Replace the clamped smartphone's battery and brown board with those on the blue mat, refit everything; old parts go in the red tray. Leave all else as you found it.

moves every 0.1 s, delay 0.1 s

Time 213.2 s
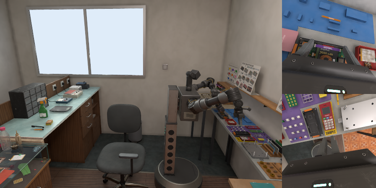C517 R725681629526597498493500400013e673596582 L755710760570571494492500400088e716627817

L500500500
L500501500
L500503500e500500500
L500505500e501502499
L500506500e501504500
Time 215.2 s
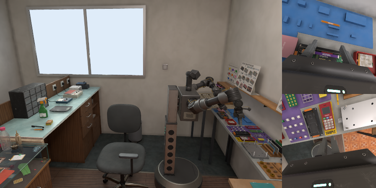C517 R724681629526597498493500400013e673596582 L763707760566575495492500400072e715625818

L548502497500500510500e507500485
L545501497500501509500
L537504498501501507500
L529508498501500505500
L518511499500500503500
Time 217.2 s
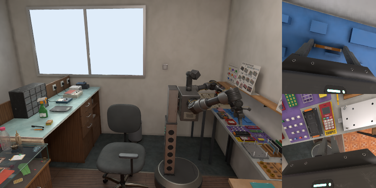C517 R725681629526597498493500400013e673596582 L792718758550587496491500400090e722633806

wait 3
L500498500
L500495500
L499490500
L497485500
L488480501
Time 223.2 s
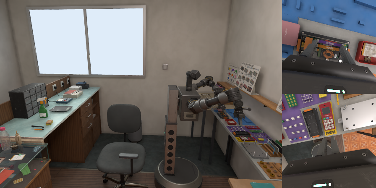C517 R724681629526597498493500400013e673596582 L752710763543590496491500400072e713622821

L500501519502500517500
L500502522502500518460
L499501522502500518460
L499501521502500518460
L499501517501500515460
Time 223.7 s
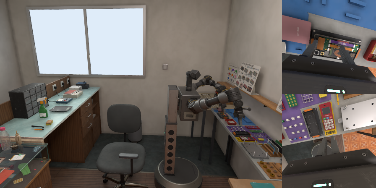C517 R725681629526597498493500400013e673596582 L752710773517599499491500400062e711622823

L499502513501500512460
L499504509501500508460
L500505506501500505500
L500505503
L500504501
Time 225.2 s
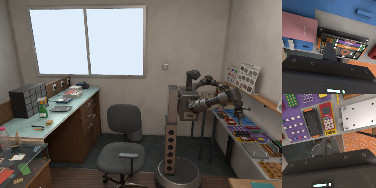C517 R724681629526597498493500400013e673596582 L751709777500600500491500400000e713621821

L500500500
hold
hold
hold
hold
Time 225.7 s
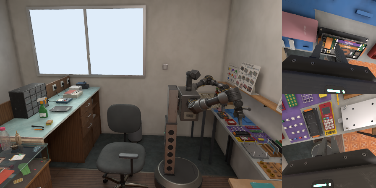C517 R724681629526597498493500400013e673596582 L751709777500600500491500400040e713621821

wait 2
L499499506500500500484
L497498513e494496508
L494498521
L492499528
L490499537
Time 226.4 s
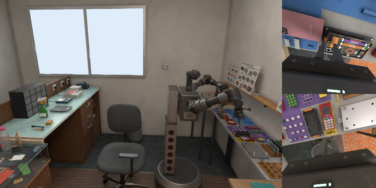C517 R725681629526597498493500400013e673596582 L750709783500600500491500400024e710620824

L489500543
L489500545
L489501543
L491503536
L492506529
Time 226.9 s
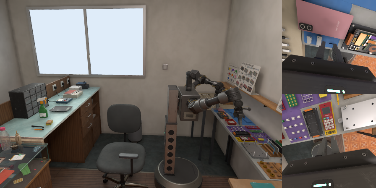C517 R724681629526597498493500400013e673596582 L744709805500600500491500400024e699622839

L496508518e491501509
L498508510e496501504
L499504504
L499502501
hold
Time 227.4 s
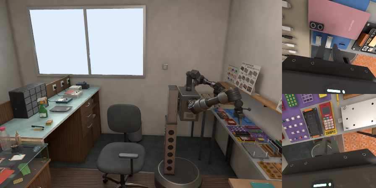C517 R725681629526597498493500400013e673596582 L742712812500600500491500400024e694624844

hold
L500507500
L500514500500499500500
L500514501
L500510501
L500505500
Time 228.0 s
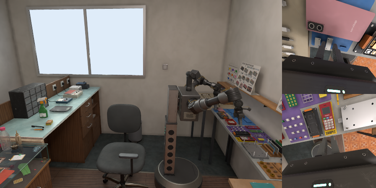C517 R725681629526597498493500400013e673596582 L742717812500600500492500400024e695626844

hold
hold
L500500500500500500490
hold
hold
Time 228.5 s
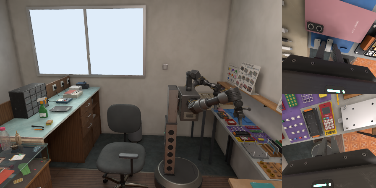C517 R725681629526597498493500400013e673596582 L742718812500600500492500400019e695627844

hold
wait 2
L500498500
L500496500
L500492500
L500489498
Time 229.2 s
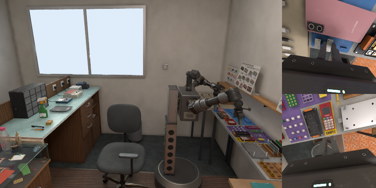C517 R725681629526597498493500400013e673596582 L742716812500600500492500400016e695626845

L501484493
L503482485
L506485472
L508490461
L510495454
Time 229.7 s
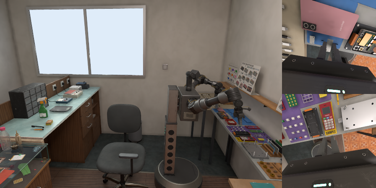C517 R724681629526597498493500400013e673596582 L745709802500600500492500400016e700622839

L511498451e525493467
L510500451e524493465
L509501454500501500500
L508502462
L506504470
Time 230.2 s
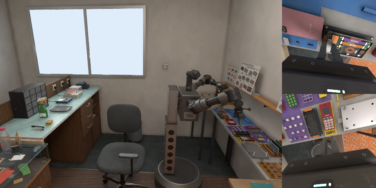C517 R724681629526597498493500400013e673596582 L750709778500600501491501400016e712620821

L504506481
L502506489
L501504496
hold
L500500500
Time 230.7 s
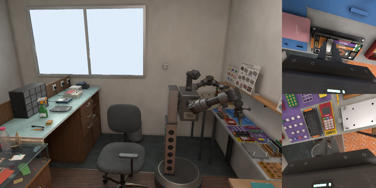C517 R724681629526597498493500400013e673596582 L751711772500600500491500400016e715621817

L500500500
hold
L500503500
L500505500
L500504500
L500502500500500500504
hold
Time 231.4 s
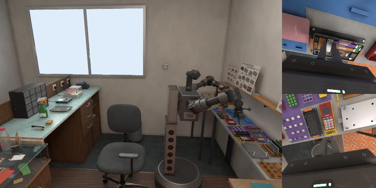C517 R724681629526597498493500400013e673596582 L751713772500600500491500400016e715622816

hold
hold
hold
hold
L499498501
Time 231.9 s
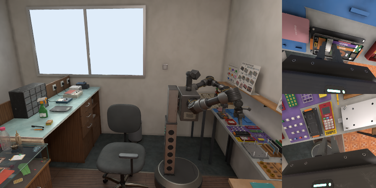C517 R724681629526597498493500400013e673596582 L751712772500600500491500400020e715622816

L499495499
L499495493
L498497487
L499501490
L500504495
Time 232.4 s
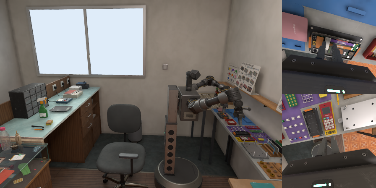C517 R724681629526597498493500400013e673596582 L751711769500600500491500400020e716621814

L500506499
L500506501
L500506501
L500508501
hold
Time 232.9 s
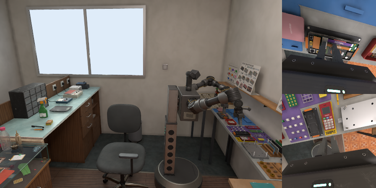C517 R724681629526597498493500400013e673596582 L751712768501600500491501400020e716622814

hold
L500507501
hold
L500506501
L500501501
L499496502499499501500
L499491507499494500500
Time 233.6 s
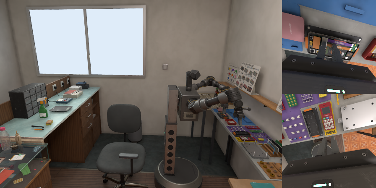C517 R724681629526597498493500400013e673596582 L751712768500600501491501400020e717622814

L498487514499488500500e492491512
L496491524500480500500e488488517
L495496533500472500500e485492523
L494500540500466500500e483500529
L494500543500464500515e481504532
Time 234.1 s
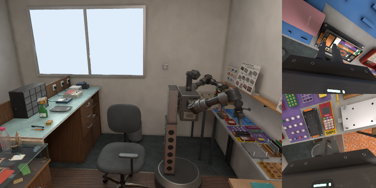C517 R724681629526597498493500400013e673596582 L749708780500600500525500403020e712618821

L493500544500463500500
L493500543500463500500
L494500543500463500500
L494500543500463500500e480505524
L494500542500465501500e480498520
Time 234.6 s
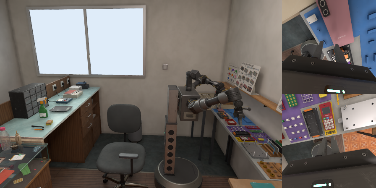C517 R724681629526597498493500400013e673596582 L746709802500600500580499440035e701622838

L494500539500467501500e482498517
L495502533501471500500e485503515
L496505527501477500500e488505512
L498508517500486500500e493507508
L499509508500493500500e497505504
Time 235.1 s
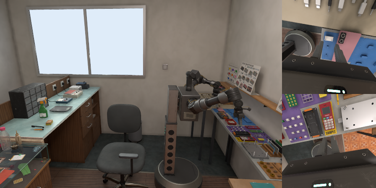C517 R724681629526597498493500400013e673596582 L743710820500600499599500489035e691624847

L499507503501497500500e500503501
hold
hold
L500507501500499500500
L500514501
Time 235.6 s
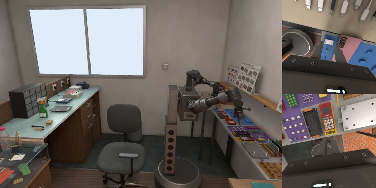C517 R724681629526597498493500400013e673596582 L743712821500600500600500491035e691624847

L500515501500499500500
L500510500
L499505500
hold
hold
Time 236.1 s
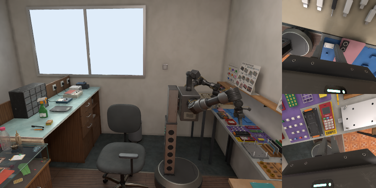C517 R724681629526597498493500400013e673596582 L743718821500600500600500493035e692627848

L500500500500500500491
hold
hold
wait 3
L500498500
L500495500
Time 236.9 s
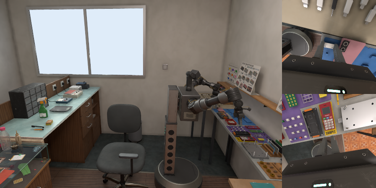C517 R724681629526597498493500400013e673596582 L743718821500600500600500493030e692627848

L500491499
L500487497
L501483489
L503481477
L504486463
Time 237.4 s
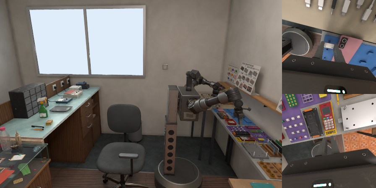C517 R724681629526597498493500400013e673596582 L743712818500600500600500493030e693624846

L505493452500500499500
L505498446e524493473
L506499444e525491469
L506500443499501499500
L506500443
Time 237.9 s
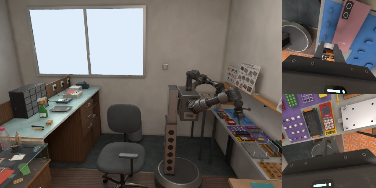C517 R725681629526597498493500400013e673596582 L746709793501600501600499493030e705620831

L506499443
L506499443
L506500445500500499500e521497457
L505501448e518497458
L504502456
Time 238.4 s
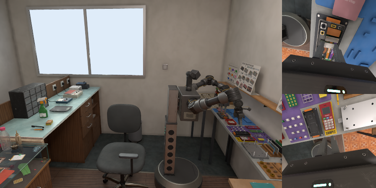C517 R725681629526597498493500400013e673596582 L749709763503600500600497492030e717619810

L503503464499501499500
L503505476
L501506486
L501504494
hold
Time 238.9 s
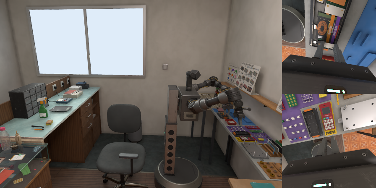C517 R725681629526597498493500400013e673596582 L751711749504600500600496491030e721621800

L500500501
hold
hold
L500503500
L500505500
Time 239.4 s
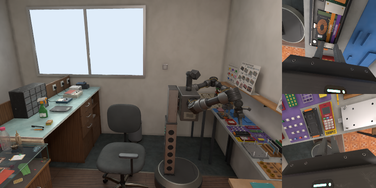C517 R724681629526597498493500400013e673596582 L751711749504600499600496491030e721621800

L500504500
L500501500500500500510
L499501500500500500504
L499501500
hold
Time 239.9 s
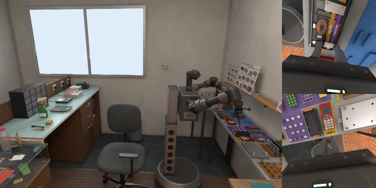C517 R724681629526597498493500400013e673596582 L751712749504600500600496491036e721622800

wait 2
L500498500
L502495500
L507495500500500501500
L512497499500500502500
L513500499500500503500
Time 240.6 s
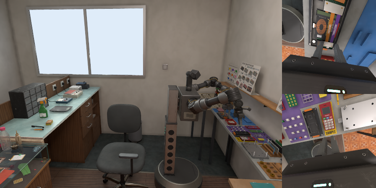C517 R724681629526597498493500400013e673596582 L752711749503600500600497491034e721621799

L511501499
L506502499500500501500
L502504500
L500505500
L500505500
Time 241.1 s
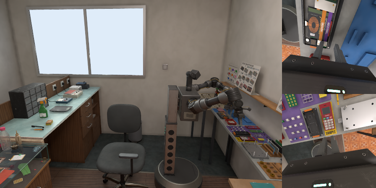C517 R725681629526597498493500400013e673596582 L756712749500600500600500491034e723622796

L500506500
L500508500
hold
hold
hold
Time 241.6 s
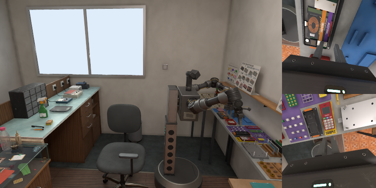C517 R724681629526597498493500400013e673596582 L756712749500600500600500491034e723623796

L500501501
L500495502500502500500
L499494506500508499500
L498494510500516499500e496490507
L496498515500524500500e495490510
L496499519500529500500
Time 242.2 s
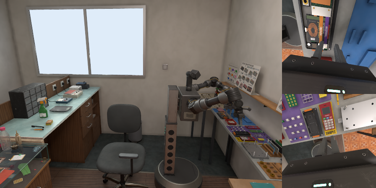C517 R724681629526597498493500400013e673596582 L756711752500600500597500476034e722621798

L497500522500533500500
L497500524500535500466
L496500524500536500500
L495500523500536500500
L496499523500536499500
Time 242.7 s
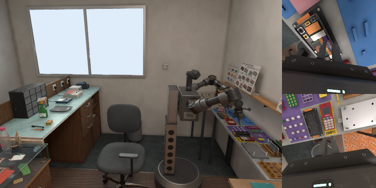C517 R724681629526597498493500400013e673596582 L753711764500600500560500420004e717617808

L496500523500536500500
L497500523500535500500e492499517
L497500521500533500500e492500517
L497500517500528500500
L497500514500522500500
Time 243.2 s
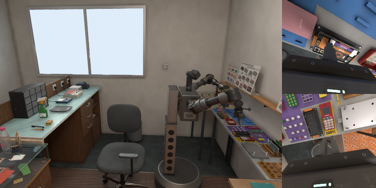C517 R725681629526597498493500400013e673596582 L752711775500600500505500400000e713616816

L498502509500515500500
L499504506500509500500e499506506
L500505502e501510505
L500505501e502510503
L500503500
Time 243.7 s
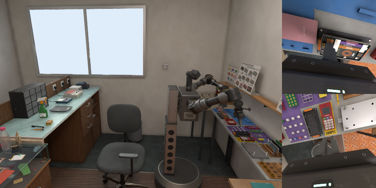C517 R725681629526597498493500400013e673596582 L751712778500600500489500401000e712618819

hold
L500501499500499500500
L500501499500498500500
L501501499
L501501499500499500500
L501501499500498500500
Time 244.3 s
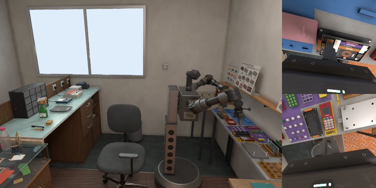C517 R724681629526597498493500400013e673596582 L751712778500600500491500400000e713619819

L500500499
L500498499
L500495500
L500492500
L500491500
